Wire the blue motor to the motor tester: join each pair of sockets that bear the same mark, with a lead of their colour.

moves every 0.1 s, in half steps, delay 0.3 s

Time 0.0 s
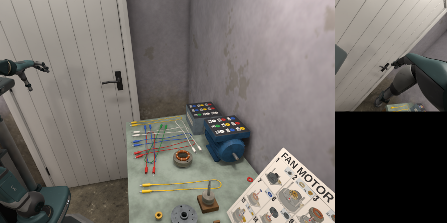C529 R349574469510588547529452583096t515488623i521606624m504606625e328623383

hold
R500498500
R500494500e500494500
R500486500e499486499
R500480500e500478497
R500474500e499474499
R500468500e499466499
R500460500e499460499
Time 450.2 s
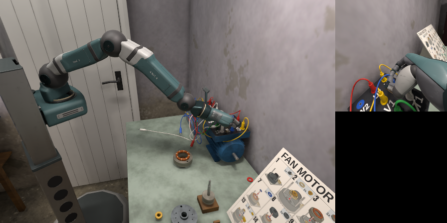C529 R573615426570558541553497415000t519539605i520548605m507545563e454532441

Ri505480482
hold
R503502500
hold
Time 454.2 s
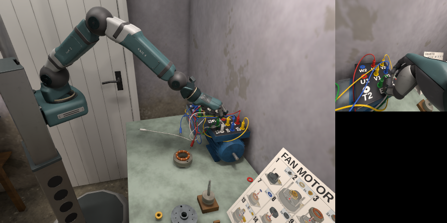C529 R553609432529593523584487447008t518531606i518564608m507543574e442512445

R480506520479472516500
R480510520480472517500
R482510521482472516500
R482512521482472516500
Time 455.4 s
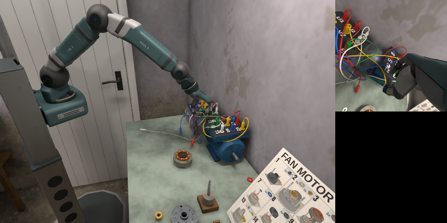C529 R538615443491598484599511513008t518531606i518564608m507543574e442511451

R480514520487468513500
R479514518487468513500
R477516520487466513500
R479516518487466513500
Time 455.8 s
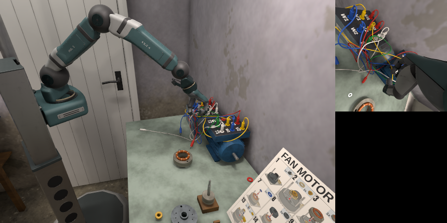C529 R534618446487595472592522532008t518531606i518564608m507543574e442511453

R479516518490468513500
R477516520490466513500
R477516520490466513500
R483512514493474510500
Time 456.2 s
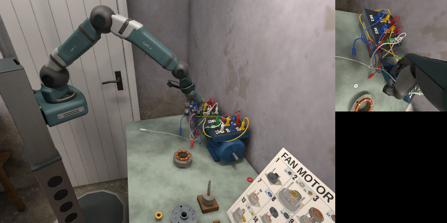C529 R529621450487591460579534551008t518531606i518564608m507543574e443512455

R493504507496488504500
hold
R500500500500500500500
hold
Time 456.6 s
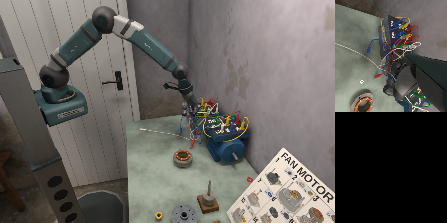C529 R526624453489587452564543564008t518531606i518564608m507543574e444513457

R496504504497492503500
R486508511494478508500
R480514517493468510500
R479516518492466511500
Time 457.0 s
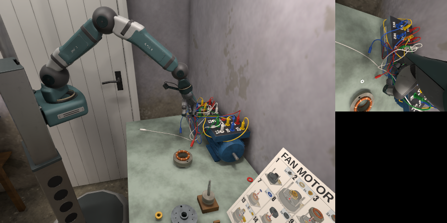C529 R525624453490587451562544565008t518531606i518564608m507543574e444513457

R477516517493466513500
R477516517493466513500
R475516517494464511500
R476514516494464511500
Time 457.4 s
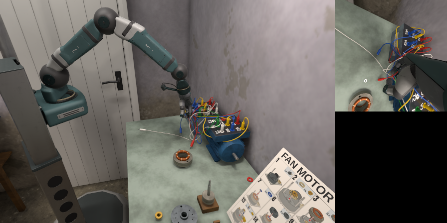C529 R520627457497583444538553576008t518531606i518564608m507543574e445514460

R477514517494464511500
R477516517496466513500
R477516517496466513500
R477514517497464511500
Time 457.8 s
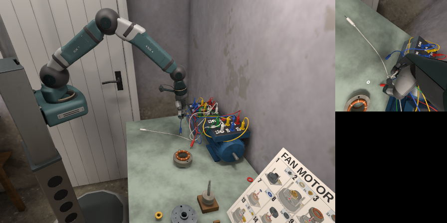C529 R516630460506580441512558580008t518531606i518564608m507543574e445515462

R476514516497464511500
R476516516499464513500
R477516514499464513500
R477514514499464513500
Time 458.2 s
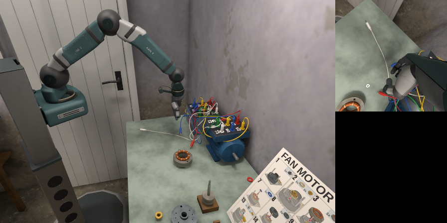C529 R511634464514580441485560578008t518531606i518564608m507543574e446516465

R477514514499464513500
R477514514500466511500
R477514514501466513500
R477514514501464513500
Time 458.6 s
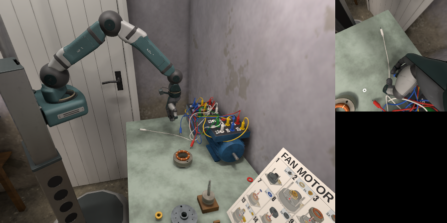C529 R507637467522581446459558570008t518531606i518564608m507543574e446517467

R477514514501464513500
R477516514501466513500
R477516514503466514500
R477514514503464514500
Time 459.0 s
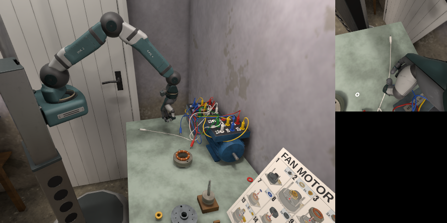C529 R503640470528583452440554559008t518531606i518564608m507543574e447518470

R479514513504466513500
R479514513504466513500
R479514513506466514500
R479514513506466514500
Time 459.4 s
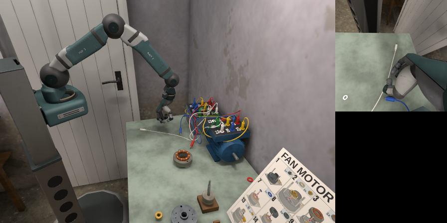C529 R498643474530587462422546542008t518531606i518564608m507543574e447520472

R479514513507466516500
R479514513507466516500
R486516514509466514500
R500518517509466514500
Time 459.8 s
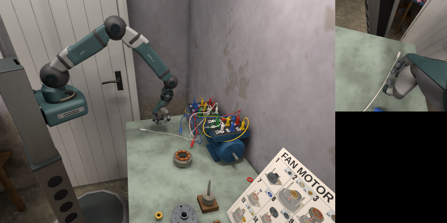C529 R493647477529593475408534519008t518531606i518564608m507543574e448522474

R523520520507472513500
R548518520504482510500
R564516518503492506500
R568514517
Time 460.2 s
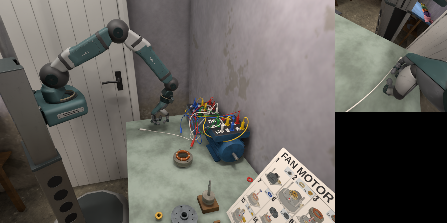C529 R493650481524596486403525501008t518531606i518564608m507543574e451528477

R567512515
R565512514
R558510513
R547508510
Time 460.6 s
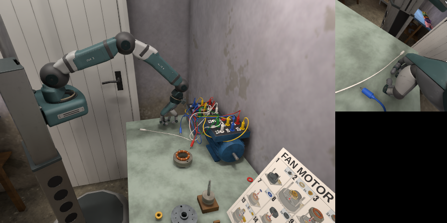C529 R509653485522597488402522498008t518531606i518564608m507543574e456541478

R530504507
hold
hold
hold
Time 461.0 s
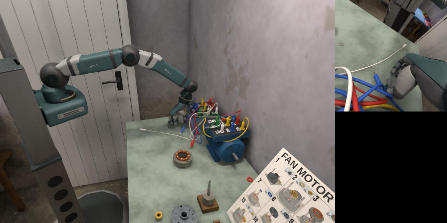C529 R517655487522597488402522498008t518531606i518564608m507543574e459554478

R499500493500502500500t500498501i500502500
R500500483500504500500
R499498473500506500500t500498500
R499498467500506500500
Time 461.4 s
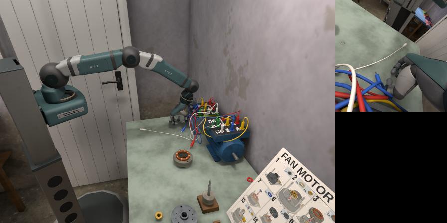C529 R517655486522597488402522499009t518530606i518565608m507543575e459554478

R499500470500506500500
R499500479
R499500490500502500500
hold
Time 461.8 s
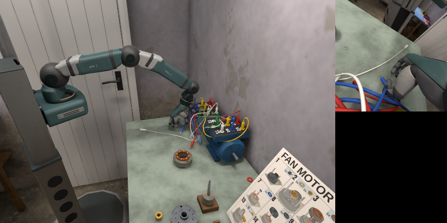C529 R517655480522597487403522503011t518529606i518566608m507543575e460552474

hold
R501500501499506496500t500499500
R503500503496512490500
R506500506494518486500t500499500
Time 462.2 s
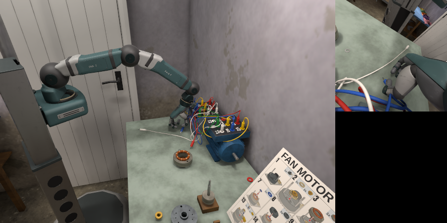C529 R517655479522597487403522504011t518529606i518566608m507543575e460551474

R507502507494522483500
R508504506494524480500
R508504506496524482500
R510502507497526480500
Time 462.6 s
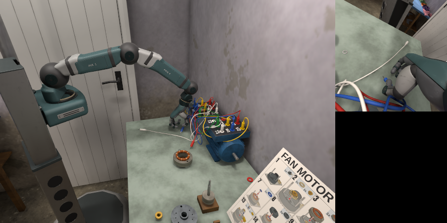C529 R518655480529594480406532514012t518528606i518566608m507543575e459548474

R510502507497526480500
R508502506499526482500
R508502506500526483500
R508502506500522486500
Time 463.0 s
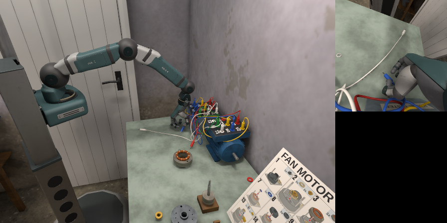C529 R521656481538588470418547532012t518528606i518566608m507543575e458543475

R506502503500514489500
R501500501500508494500
hold
hold
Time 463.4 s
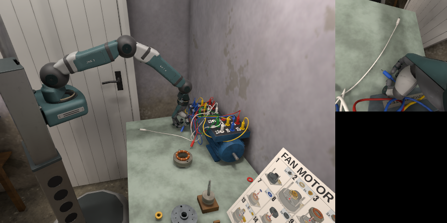C529 R522656482542584465428554543012t518528606i518566608m507543575e457541476

hold
R501500499
hold
hold
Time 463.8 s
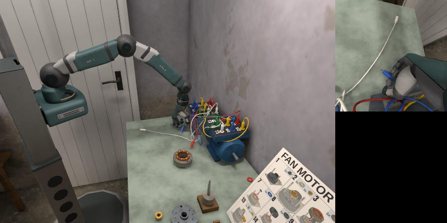C529 R522656482541584464428554544012t518528606i518566608m507543575e457540476

R500504500500498497500i500499499
R499508499501498496500t500503499i500496498m500500499
R499514496501500493500t500501500i500499500m499500500
R500518494501500490500t500504499i500496499m500500499
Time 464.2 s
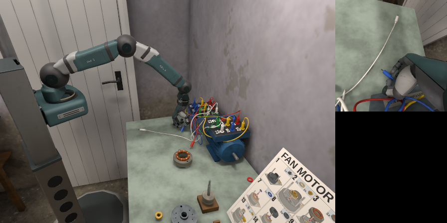C529 R522656482543583465428555543011t518528606i518565607m507543575e457540476

R501514496501498490500t500500501i500501501m500501500
R500510497501498493500t500500501
Rm500500501
R499504499
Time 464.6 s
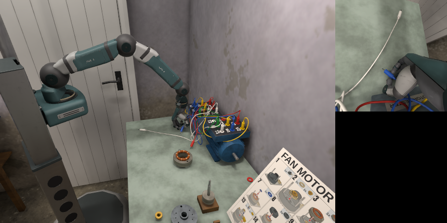C529 R523659481548581466432559544008t518530606i518563607m506544574e456540475

hold
hold
R497502500t500505500i500496501
R496502499
R496500499i500496501
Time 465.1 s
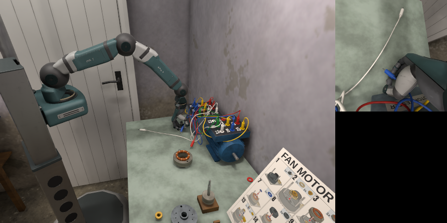C529 R523659481549581466432559544008t518530607i518563607m506543575e456539475

R496496499t500503500i501495500
Rt500500498i500497498m500500499
Rt501505496i502493495m500500497
Rt501510493i502490493
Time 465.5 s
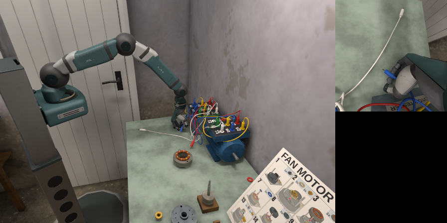C529 R522659481549581466432559544003t518534607i518559609m506543575e456538475

Rt501511495m500500497
Rt501510496i501492497m500500497
Rm500500497
Rt499500503i499499504m500500504
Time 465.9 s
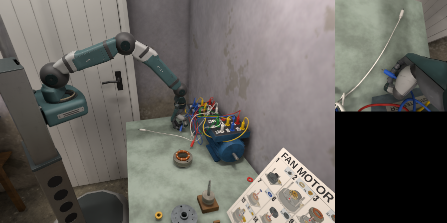C529 R522659481549581466432559544000t518539603i520552604m507543572e456538475

Rt500501503i500499503
Rt500503502i500498501
Rt500505500i501496499
Rt500505499
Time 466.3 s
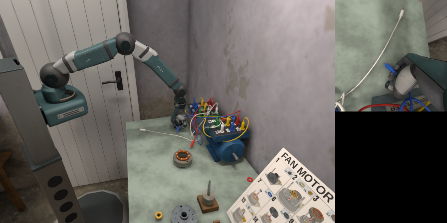C529 R522659481549581466432559544000t518540606i519551607m507543572e456538475

Rt500506499
hold
Rt501504497i500496497
Rt502509494i501491494m500500497
Rt503514490i503487490
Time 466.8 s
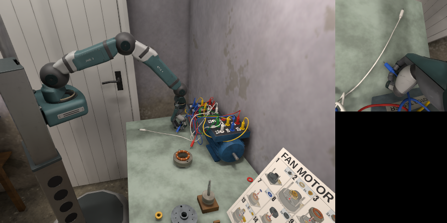C529 R522659481549581466432559544000t517542608i520552609m507544574e456538475

Rt503515490i503486490m500500497
Rm500500497
Rm500500497
Rm500500497
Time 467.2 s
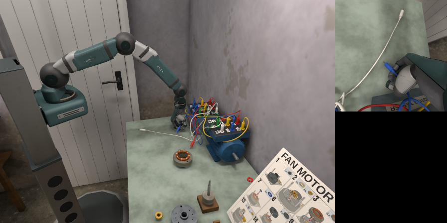C529 R522659481549581466432559544000t517542607i519551608m507544571e456538475

Rm500500497
Rm500500497
Rm500500497
Rm500500497
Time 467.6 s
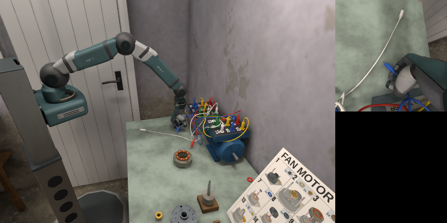C529 R522659481549581466432559544000t517542607i519551608m507544567e456538475

hold
Rm500501498
hold
hold
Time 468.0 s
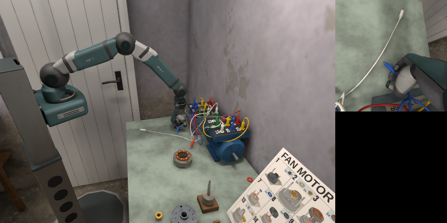C529 R522659481549581466432559544000t517542607i519551608m507544564e456538475

hold
hold
hold
hold
hold
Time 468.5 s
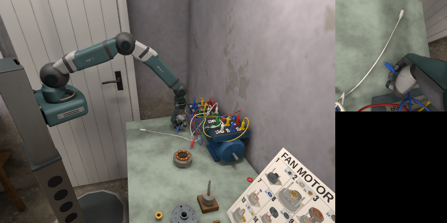C529 R522659481549581466432559544000t517542607i519551608m507545563e456538475

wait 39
Rt503514491i503487491
Rt502507494i501494494m500500502
Rt501495498i499506498m499499507
Rt501487501i499514500m499500507
Rt500487502i498513501m500499505
Rm500500502
Rt500496499m500500502
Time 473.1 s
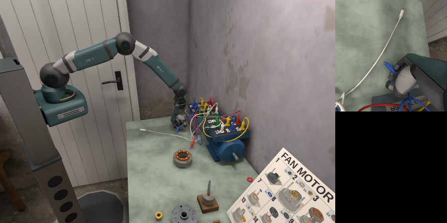C529 R522659481549581466432559544000t517537606i519557607m506544569e456538475

Rt500499499m500500504
Ri500501500
Rm500500502
Rm500500501
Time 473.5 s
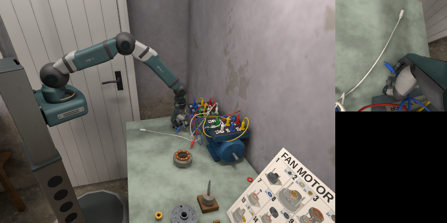C529 R522659481549581466432559544011t517528606i517565608m506544572e456538475

R497500500
R496498499
R493496499i500501501
R492496497
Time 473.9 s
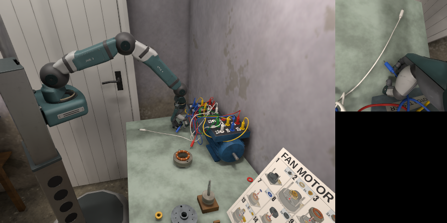C529 R521659481548581466432559544011t517529606i518565607m506544574e456538475

R493496499
R496496499i500499500
R499498499
hold
